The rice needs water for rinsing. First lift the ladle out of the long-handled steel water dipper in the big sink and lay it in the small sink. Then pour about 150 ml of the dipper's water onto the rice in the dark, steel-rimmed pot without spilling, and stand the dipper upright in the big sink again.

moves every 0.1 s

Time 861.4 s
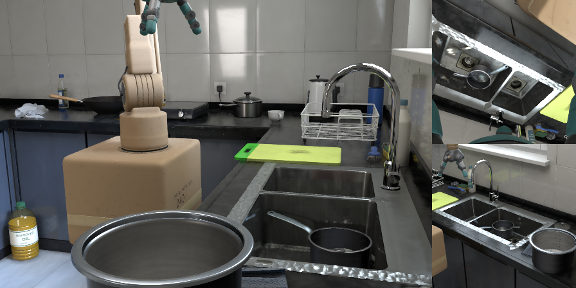C513 R469488542500600500526500596133t500420620i570540620m430540620e434447644

hold
R500502500
R500508500e500508500
R500516500e500517500
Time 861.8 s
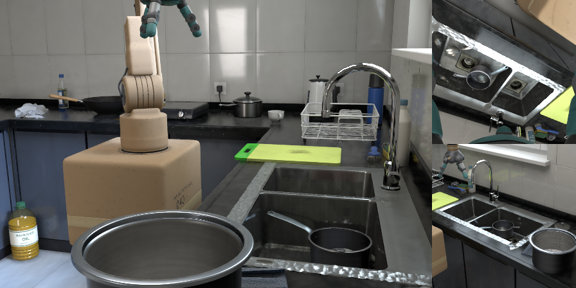C513 R470491542500600500526500596133t500420620i570540620m430540620e434448644

R500522500e500522500
R500526500e500522501
R500524500e500521500
R500521500e500520500
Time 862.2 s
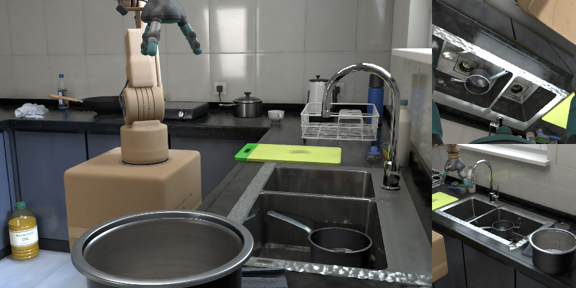C513 R470502542500600500526500596133t500420620i570540620m430540620e433458644

R500519500e500520500
R500520500e500520500
R500519500e500520500
R500518500e500520500
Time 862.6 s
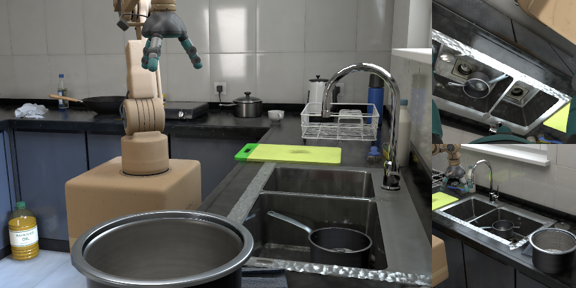C513 R470510542500600500526500596133t500420620i570540620m430540620e433467644

R500514500e500520499
Re500513499
hold
hold
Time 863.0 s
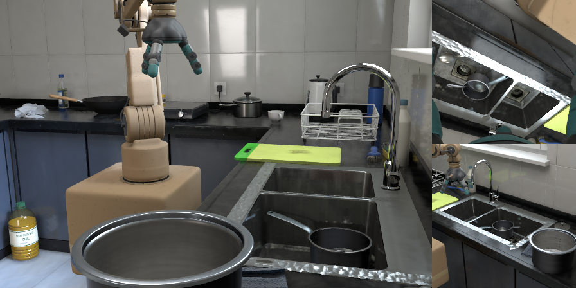C513 R470513542500600500526500596133t500420620i570540620m430540620e434472644

hold
hold
R505502503500502500500t500501500i499499500m501499500
R512505508499505499500t500505500i496498500m504498500
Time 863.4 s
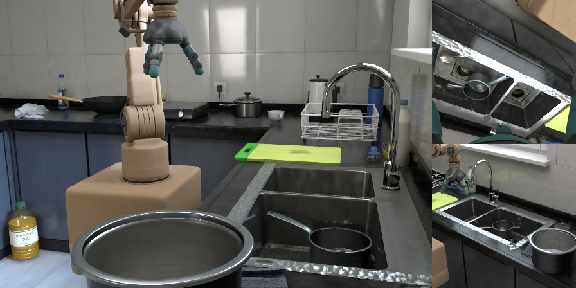C513 R471514543500600500529500596133t500420620i569540620m431540620e433472644

R523508515498509499500t500508500i493496500m507496500
R532511522497512498500t500510500i492495500m508495500
R539513526496515498500t500511499i491495499m509495499
R543514528496517498500t500511499i491495499m509495499
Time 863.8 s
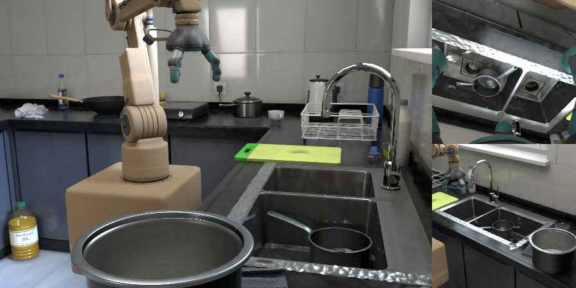C513 R486519553501600494547504588114t500433620i558534620m442534620e426474647

R545515527496517497500t500511499i491495499m509495499
R545517524496518497500t500511500i491495500m509495500
R544520515496518497500t500511500i490494500m510494500
R544523503496518497500t500511500i490494500m510494500
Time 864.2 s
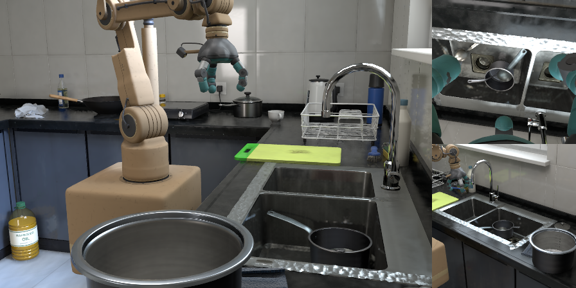C513 R505527561502599487569508572090t500446619i548528620m452528620e420473641

R542526490496518497500t500512500i490494500m510494500
R540529480496518497500t500512500i490494500m510494500
R538530474496517497500t500512500i490494500m510494500
R538530473496516497500t500511500i490494500m510494500
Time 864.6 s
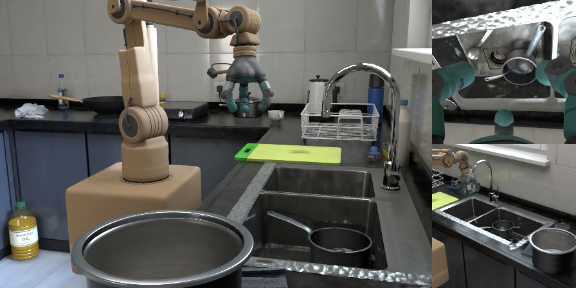C513 R522539553502598480586509551064t500460619i537522620m463522620e432470628

R537529473496516497500t500511500i489494500m511494500
R536529473496517497500t500505500i491495500m507496500
R536529473496517498500t500504500i495497500m505497500
R537529473496517498500i498499499m503499499
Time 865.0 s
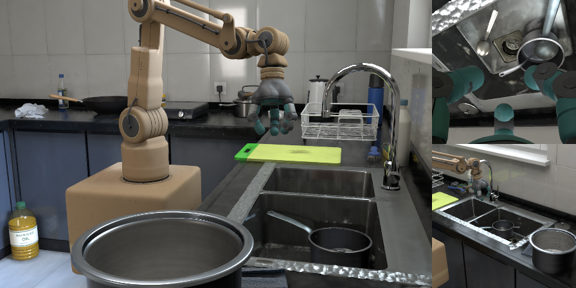C513 R538552541499597475596508527046t500467619i529517620m471517620e451469615

R537529473495517497500t500507497i493496496m508495496
R537529473495517497500t500501500i498499500m501499500
R537530474496516498500t500503499i494497498m505497498
R536530474496516498500t500498502i502501502m498501502
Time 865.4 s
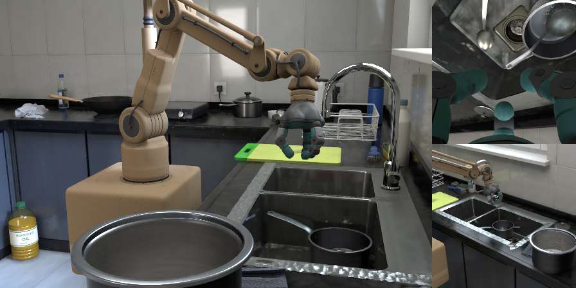C513 R555566529495595469600506501037t500471619i525514618m475515618e471476602

R535530473496516497500t500498501i502501501
R534531472496516497500
R530534472496514498500
R526537472497511499500
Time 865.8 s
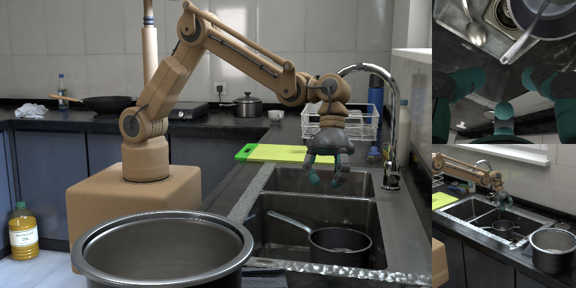C513 R569580517490593465598502478042t500469620i527516619m473516620e489488591

R520537474498509499500
R514534477498506499500
R508525484499504499500
R504515490
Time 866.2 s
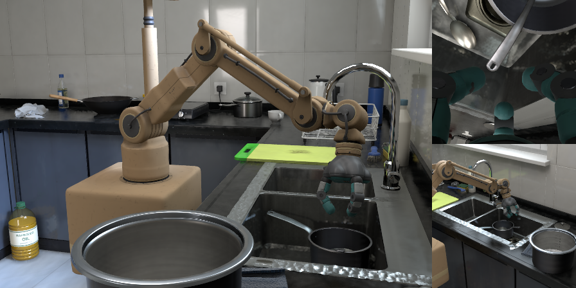C513 R575594509488593465595501470042t500468620i527516619m473516620e499501583

R502507496
hold
R500499500
hold
hold
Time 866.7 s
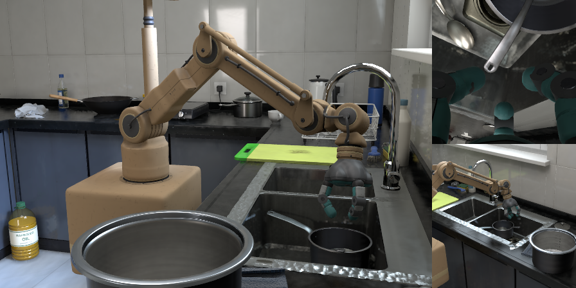C513 R575595508488593465595500470042t500468620i527516619m473516620e500502582

hold
R499503499
R499507498
R498513495
R497519492
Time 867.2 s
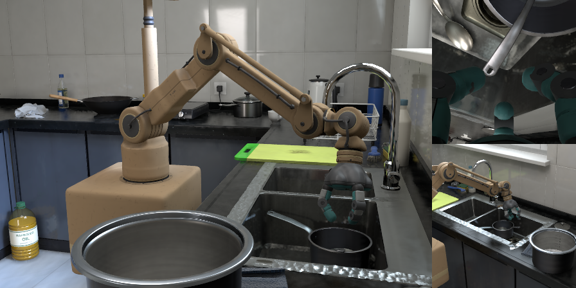C513 R575598507489593465595500470042t500468620i527516619m473516620e501504581

R496524490
R496525490
R496524491
R496521492
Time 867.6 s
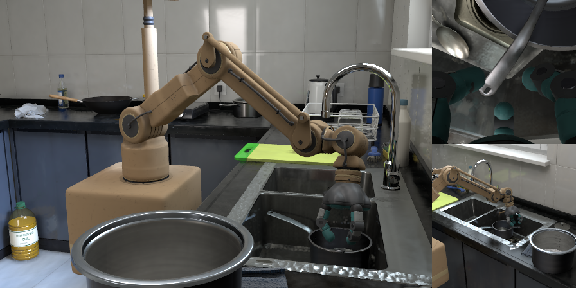C513 R573609502488593465595500470042t500468620i527516619m473516620e503510577

R497515494
R498509496
hold
R500501500
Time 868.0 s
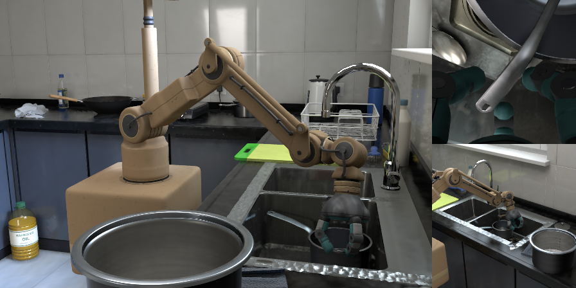C513 R572614501489593465595500470042t500468620i527516619m473516620e504513575

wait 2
Rt500502500i499499500m502499500
Rt500505500i496498500m505497500
Rt500505500
Rt500503500m502499499
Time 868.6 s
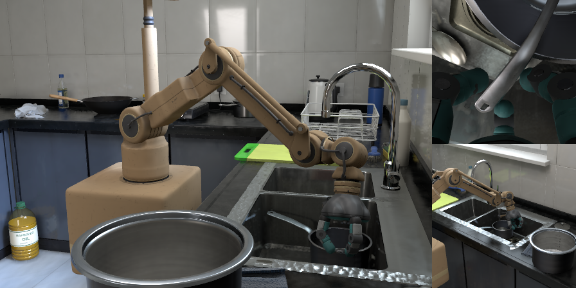C513 R572614501489593465595500470035t500473620i525514620m476514620e504513575

Rt500504498i494497497m506496496
Rt500501500i499499500m501499500
Rt500502499i499499499m502499499
Rt500504498i496498498m504498498
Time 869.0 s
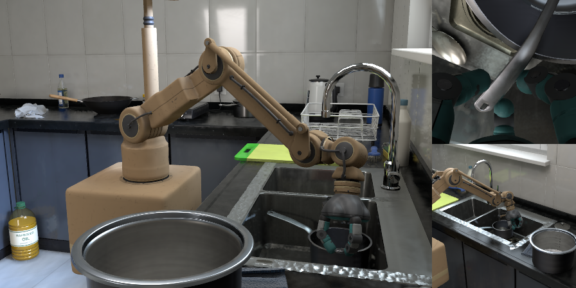C513 R572614501489593465595500470030t500474619i522513618m478513619e504513575

Rt500507496i492496495m508495495
Rt500506497i493496496
Ri496497497
Ri498499499m503498498
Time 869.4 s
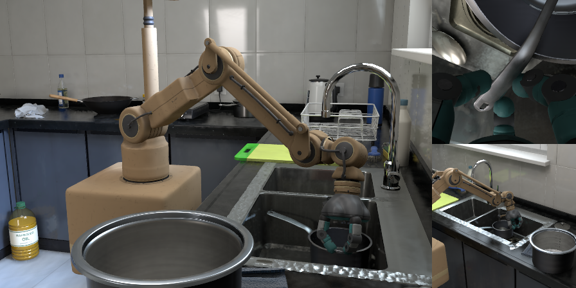C513 R572614501489593465595500470022t500475618i518510616m483510616e504513575

Rm501499499
R500499500t500505498m501499499
R500497499t500504498
R499493499m501499500
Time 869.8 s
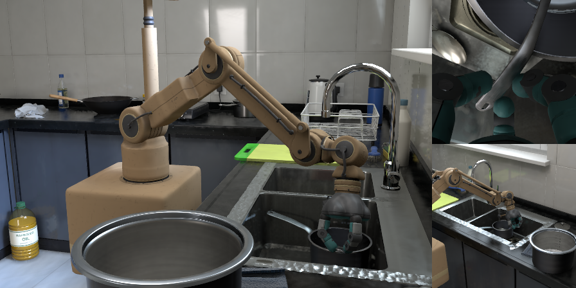C513 R573613501489593465595500470022t500476618i518510616m483510616e504513575

R498485499
R498478499t500503499m501500500
R498470498
R498463498i499500500
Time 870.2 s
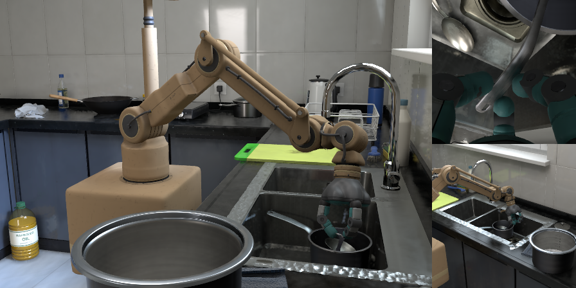C513 R572602500488593465595500470021t500477618i518510616m483510616e501508576

R498459498t500501500i500500501m499500501
R498458498i501501501m498501501
R498459497t500501500i501501501m498501502
R498461498
